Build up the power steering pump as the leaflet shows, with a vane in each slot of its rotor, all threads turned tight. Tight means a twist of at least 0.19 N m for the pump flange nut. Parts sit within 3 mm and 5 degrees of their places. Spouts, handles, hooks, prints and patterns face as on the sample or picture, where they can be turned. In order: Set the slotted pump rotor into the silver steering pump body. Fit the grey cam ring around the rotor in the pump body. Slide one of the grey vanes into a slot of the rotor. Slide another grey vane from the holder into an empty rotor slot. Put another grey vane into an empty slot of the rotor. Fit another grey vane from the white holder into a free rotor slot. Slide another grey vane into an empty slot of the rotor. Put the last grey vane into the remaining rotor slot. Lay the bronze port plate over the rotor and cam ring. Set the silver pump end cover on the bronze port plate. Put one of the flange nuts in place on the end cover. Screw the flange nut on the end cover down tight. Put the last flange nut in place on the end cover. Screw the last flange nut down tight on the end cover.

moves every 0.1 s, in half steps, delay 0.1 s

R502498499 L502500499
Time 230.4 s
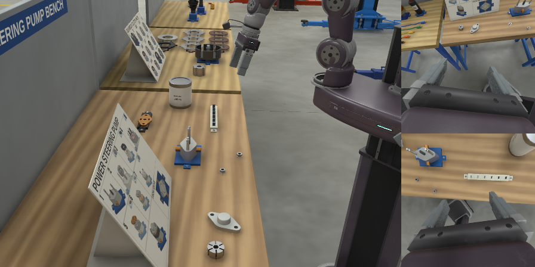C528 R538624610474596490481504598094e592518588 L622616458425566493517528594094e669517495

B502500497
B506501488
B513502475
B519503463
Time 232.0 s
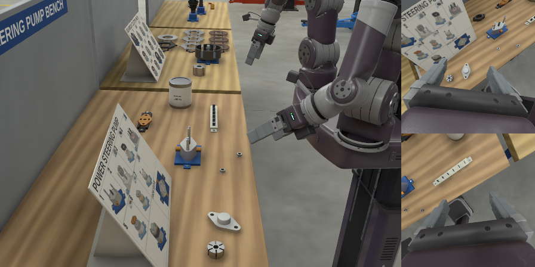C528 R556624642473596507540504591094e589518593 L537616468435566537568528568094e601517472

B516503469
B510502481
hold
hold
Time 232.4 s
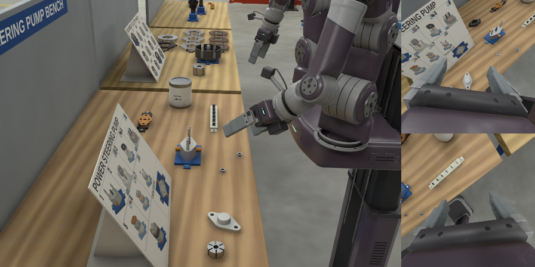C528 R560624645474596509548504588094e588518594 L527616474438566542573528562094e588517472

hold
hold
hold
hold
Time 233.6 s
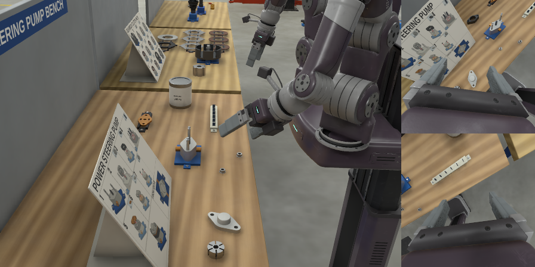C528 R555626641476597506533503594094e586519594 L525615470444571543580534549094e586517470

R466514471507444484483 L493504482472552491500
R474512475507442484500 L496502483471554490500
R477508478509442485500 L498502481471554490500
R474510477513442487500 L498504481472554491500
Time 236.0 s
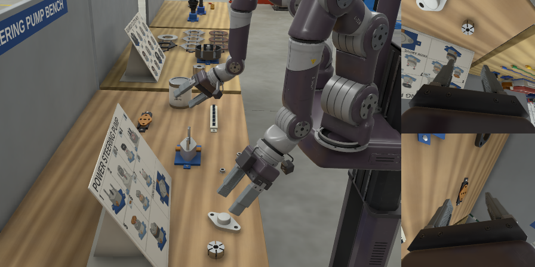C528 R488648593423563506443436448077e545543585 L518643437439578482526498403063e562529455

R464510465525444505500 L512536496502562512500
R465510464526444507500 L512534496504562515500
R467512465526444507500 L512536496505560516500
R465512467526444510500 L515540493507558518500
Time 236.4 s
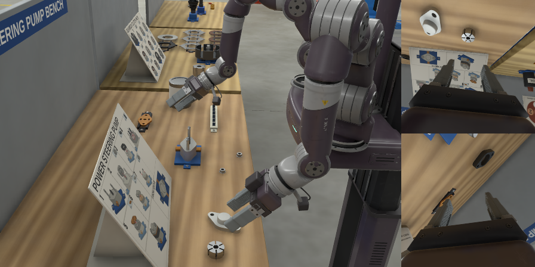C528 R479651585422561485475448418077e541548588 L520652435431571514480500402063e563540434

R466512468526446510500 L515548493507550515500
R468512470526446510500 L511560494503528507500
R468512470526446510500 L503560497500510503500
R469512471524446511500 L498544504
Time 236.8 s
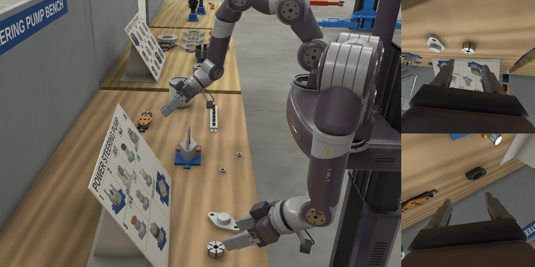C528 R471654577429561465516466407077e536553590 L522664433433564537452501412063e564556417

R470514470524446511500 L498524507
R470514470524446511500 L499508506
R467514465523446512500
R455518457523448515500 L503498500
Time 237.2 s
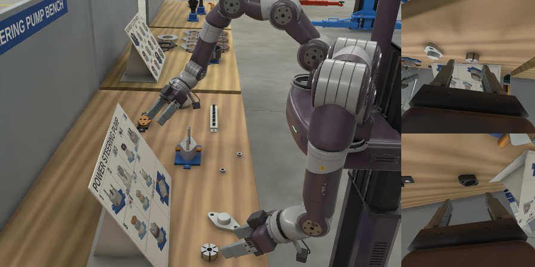C528 R464658570442563449555485418077e530559590 L522669434433564537452500412063e562563415

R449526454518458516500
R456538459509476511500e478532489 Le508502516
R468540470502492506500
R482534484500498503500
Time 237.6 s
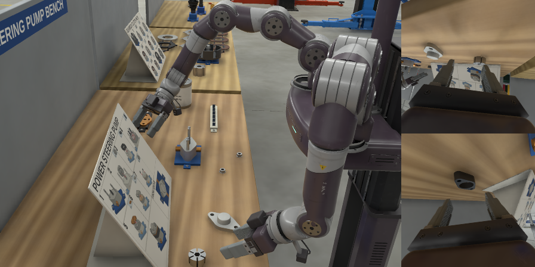C528 R453665560450565442576499435077e523569587 L522669434433565537452500412063e563563416

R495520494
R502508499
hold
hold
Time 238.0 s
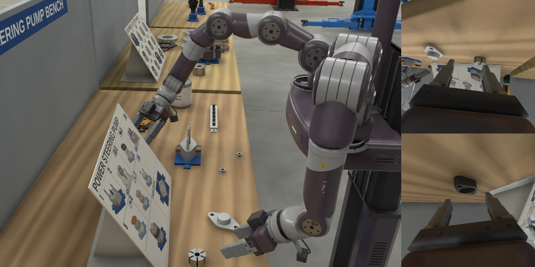C528 R452669559450564442576500435077e520575585 L522669434433565537452500412063e563563417

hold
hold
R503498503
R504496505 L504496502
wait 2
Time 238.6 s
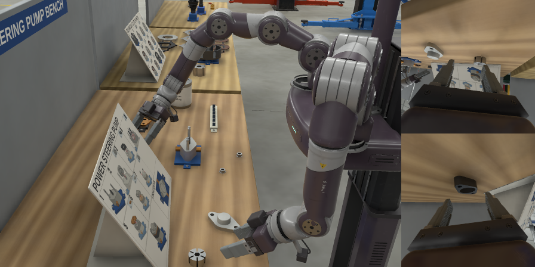C528 R452669559450564442576500435077e520575585 L522669434433565537452500412063e563563417

L501498502
hold
L499496498
R503498500 L493490495
L483482488
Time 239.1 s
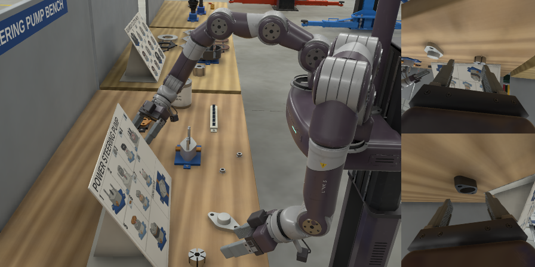C528 R452669559450564442576500435077e520575585 L522669434433565537452500412063e563562417

L465470477
L456472474
L459494482
L468514490
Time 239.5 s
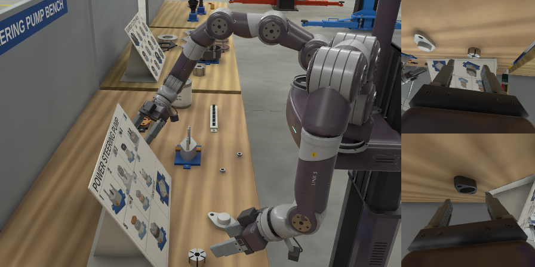C528 R452669559450564442576500435077e520575585 L514664429433565537452500412063e560558419

L482520497
L495516504
L503506503
L504500502
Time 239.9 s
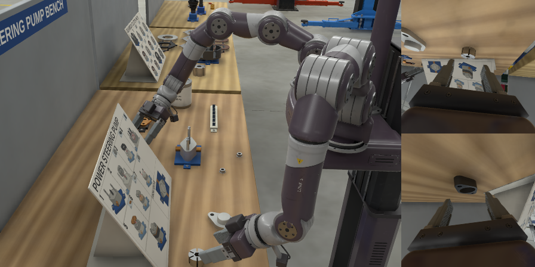C528 R452669559450564442576500435077e520575585 L509668428433565537452500412063e556562418

hold
hold
L495504504
L491510508
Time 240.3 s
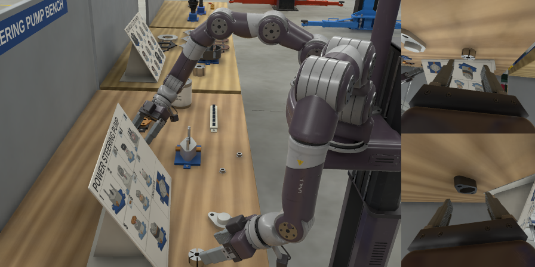C528 R452669559450564442576500435077e520575585 L509668428433565537452500412063e556563418

L481522515
L474530519
L471532518
L473528517
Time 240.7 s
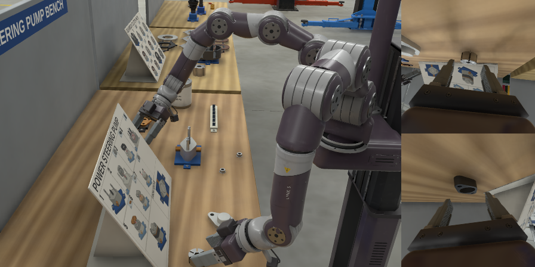C528 R452669559450564442576500435077e520575585 L504674431433565537452500412063e552567419

L480518514
L490510510
L497504505
hold
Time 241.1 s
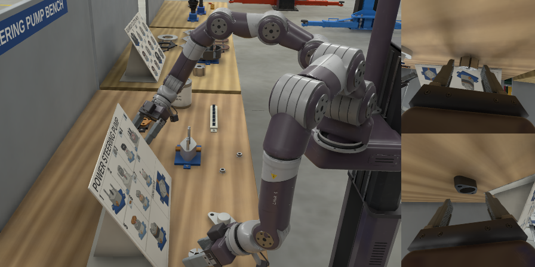C528 R452669559450564442576500435077e520575585 L500678434433565537452500412063e547572421

hold
L503498500501502502460
L501498502501502502460
L501498502500500500460
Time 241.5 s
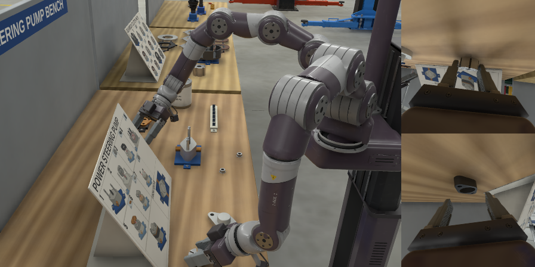C528 R452669559450564442576500435077e520575585 L500678434433564538451500413041e547573421

L501496502500500500490
L503496500500500500490
L503498500498500501490
hold
L501496502500500500500
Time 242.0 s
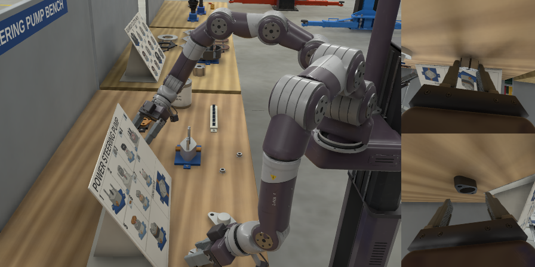C528 R452669559450564442576500435077e520575585 L500678434433564537451500413041e547573421

hold
hold
hold
L504486502
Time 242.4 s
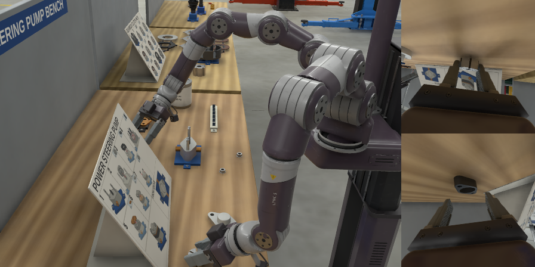C528 R452669559450564442576500435077e520575585 L500678434433564537451500413041e547573421

L502474506
L500472531500502500500
L496474562500506500500
L495474586500514500500
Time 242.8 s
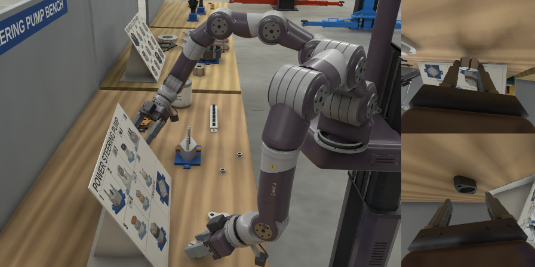C528 R452669559450564442576500435077e520575585 L500673438434564538450500413041e547569423

L497474601501522502500
L496476603501528502500
L498476605501530502500
L499476604501532502500
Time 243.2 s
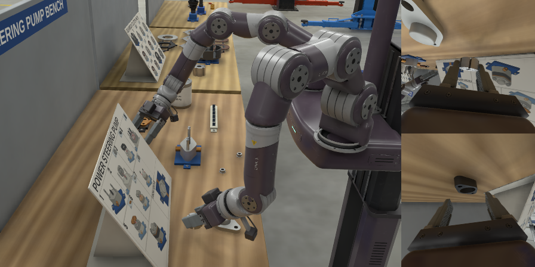C528 R452669559450564442576500435077e520575585 L498669460441565548436500423041e540563435

L498476605500532500500
L496476603500530500500
L498476602501530502500
L499476604503532500500
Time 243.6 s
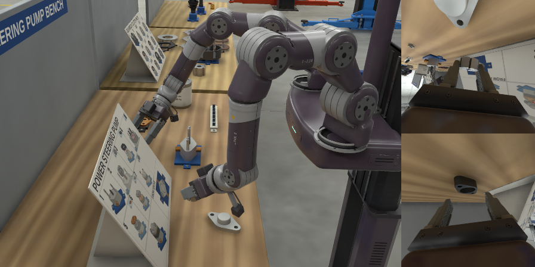C528 R452669559450564442576500435077e520575585 L497664483454565560421500439041e534558449

L499476604503532500500
L497476601501530502500
L497476601500530500500
L498476602500530500500
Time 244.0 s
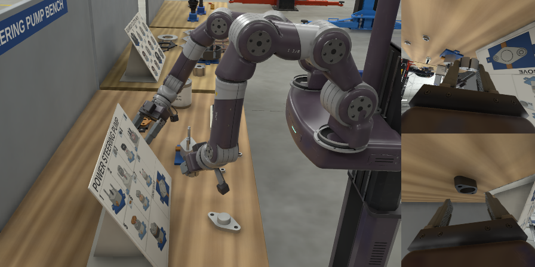C528 R452669559450564442576500435077e520575585 L497659505469565570409500459041e530555465

L498476602501532502500
L498476599501532502500
L497476598503530500500
L497476598503530500500
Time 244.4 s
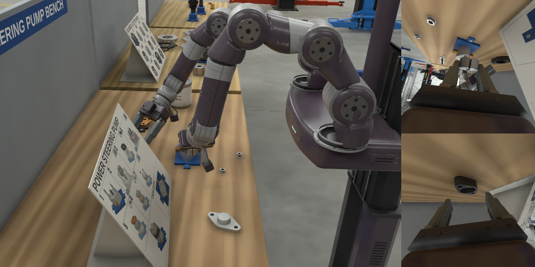C528 R452669559450564442576500435077e520575585 L496655528486565575402500482041e529553480

L498476599501528502500
L497478598501522502500
L495484592500516500500
L496510565500508500500
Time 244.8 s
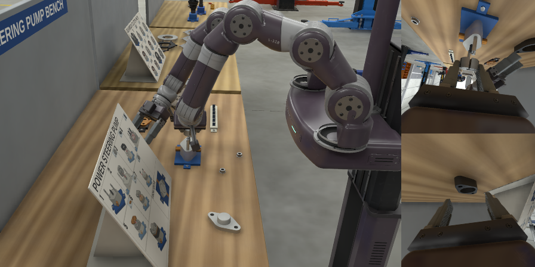C528 R452669559450564442576500435077e520575585 L496650550501564576400500501041e529553493

L498534535
L499536511
L499526498
L502514496
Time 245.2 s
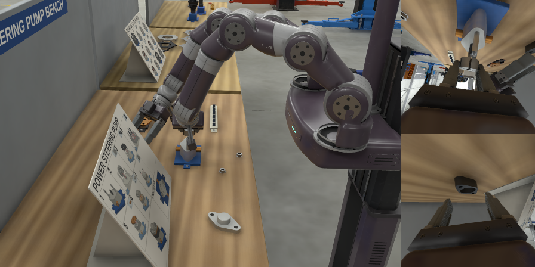C528 R452669560450564442576500435077e520575585 L495657557503564576400501503041e527559500

hold
hold
hold
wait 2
L501498494
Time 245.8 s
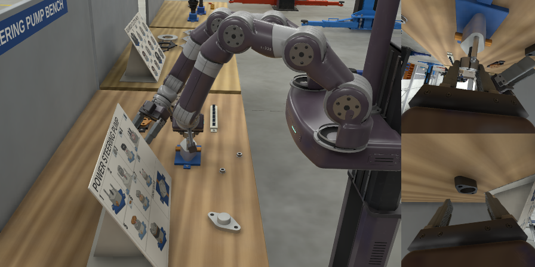C528 R452669559450564442576500435077e520575585 L495658557502564576400500503041e526561500

hold
hold
hold
L503498500
L503502503
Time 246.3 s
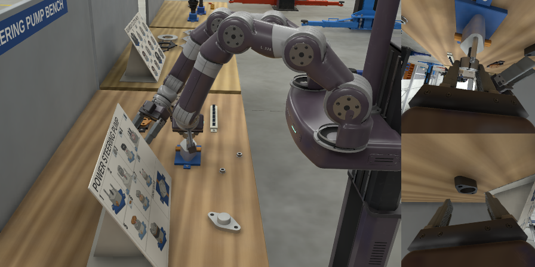C528 R452669559450564442576500435077e520575585 L495658557502564576400500503041e526561500

L501506504
L500508503
L501508502
L503508500498500501500
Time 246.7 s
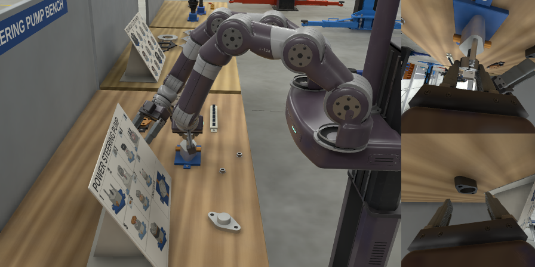C528 R452669559450564442576500435077e520575585 L494660558502564576400500503041e526563501

L503508497
L503508497500500500500
L503508497
L503508497
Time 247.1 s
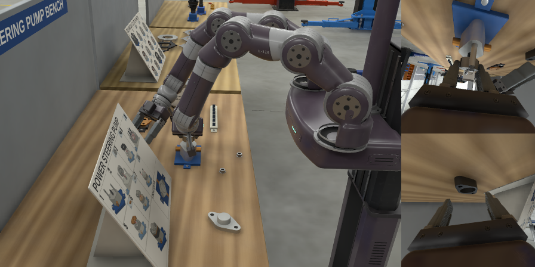C528 R452669559450564442576500435077e520575585 L495662558502565576400500503041e525564501

L503510497
L503510497
L503508497
L503508497
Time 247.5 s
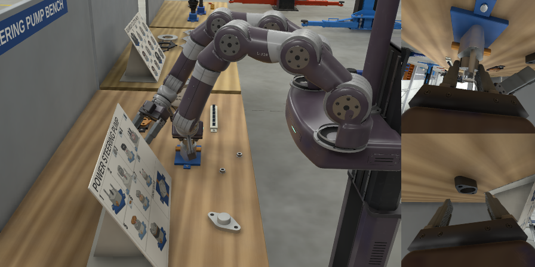C528 R452669560450564442576500435077e520575585 L495665558502565576400500503041e524566501

L503506497
hold
hold
R497510493 L503502497500500500511
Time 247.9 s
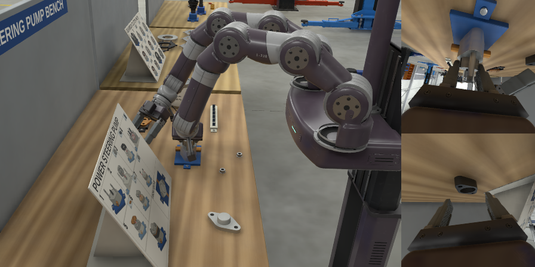C528 R452669559450564442576500435077e520575585 L495666558502565576400500503041e524568501

R489522483 L503498497
R482536471 L502486499
R475542463 L501474494
R480534470 L504466471500496500500
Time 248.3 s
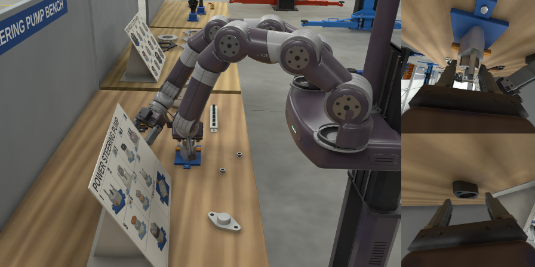C528 R447676554450564442576500435077e518584582 L494664557502565576400500503052e525566501

R488520479501502502460 L508464440500488500500
R496506488500502500460 L509472416500472500500
R501500494500500500460 L507478401500458500500
R502498499501500502490 L507482394500450500500
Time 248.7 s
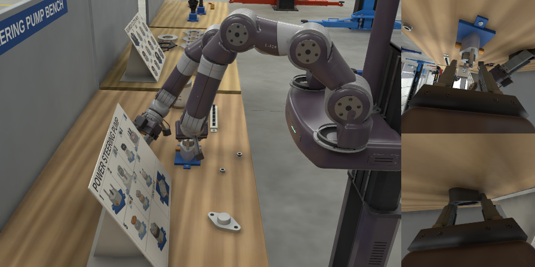C528 R445679551450564442576499435055e517587580 L495658544490564576401500487052e527558494

R502498499501500502490 L507484391499448498500
R502498499500500500490 L505486393499446498500
L505486393500446500500
L506484390500446500500
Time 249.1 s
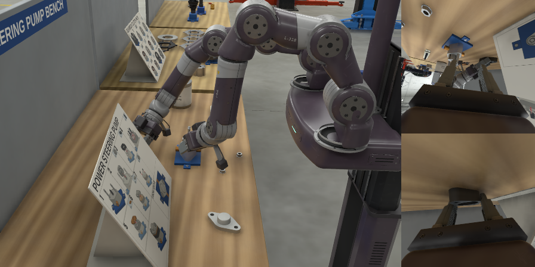C528 R445679551450564442576500435055e517588580 L496654520461564566414501449052e533550481

L507484388498446501500
L509484387498446501500
L509484387499446498500
L509484387499446498500
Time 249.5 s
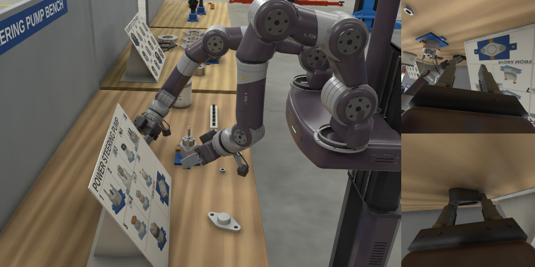C528 R445679551450564442576500435055e517588580 L497651496438564546441500420052e540546471

L507484388498448501500
L509484394498454501500
L510484407500462500500
L508490431499478498500
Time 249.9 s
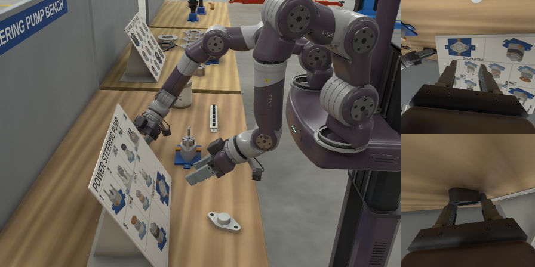C528 R445679551450564442576500435055e517588580 L499647472426564522472501404052e547542462

L504494458497490500500
L504496479
hold
hold
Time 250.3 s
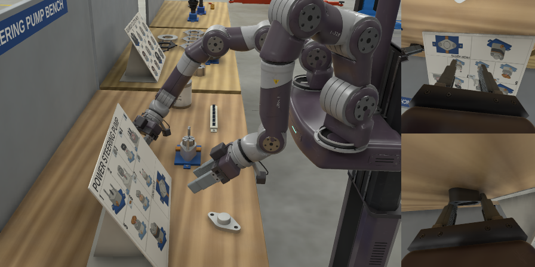C528 R445679551450564442576500435055e517588580 L499646464425564516479500402052e550540458

hold
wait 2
L503498503
hold
hold
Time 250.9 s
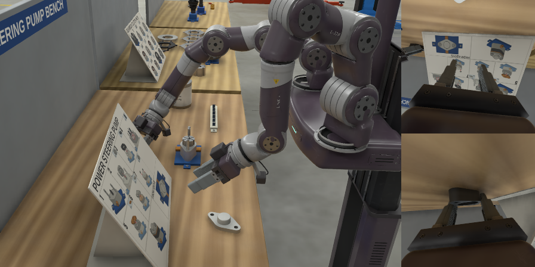C528 R445679551450564442576500435055e517588580 L499646465425564516479500402052e550540458

hold
R503486500
R507474502
R525460503500498500500
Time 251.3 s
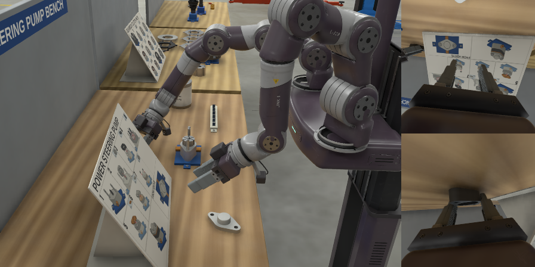C528 R445678551450564442576500435055e517587580 L499646465425564516479500402052e550540458

R551454502500494500500
R571448502498486501500
R584446501498480501500
R588444503500478500500
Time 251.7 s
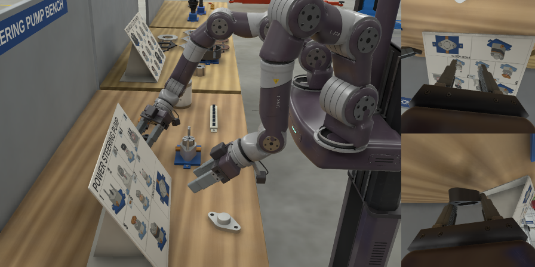C528 R457668552454564439580500440055e520574581 L499646465425564516479500402052e550540458

R589446502499478498500
R591446501497478500500
R591446501497478500500
R589446502499478498500
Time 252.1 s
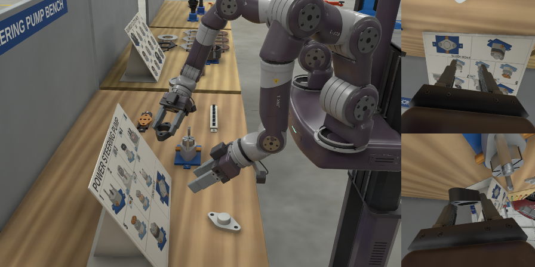C528 R476657552463564432588500453055e527559585 L499646465425564516479500402052e550540458

R585450503500480500500
R569476503498486501500
R547506501
R524520501499498498500
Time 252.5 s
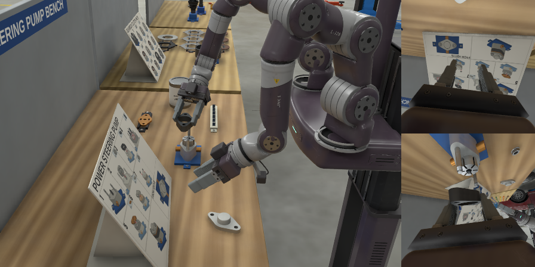C528 R492650553471564428593501463055e535549587 L499646465425564516479500402052e549540458

R508520501
R503510500
hold
L504498499
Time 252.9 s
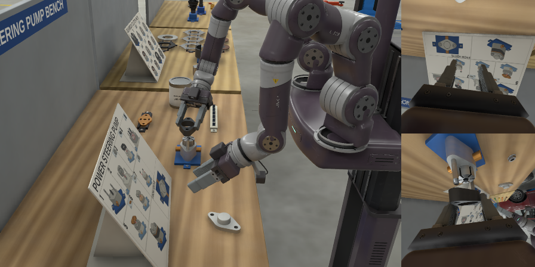C528 R494653553472564428593500464055e534552588 L499646465425564516479500402052e549540458

hold
hold
hold
R500498500
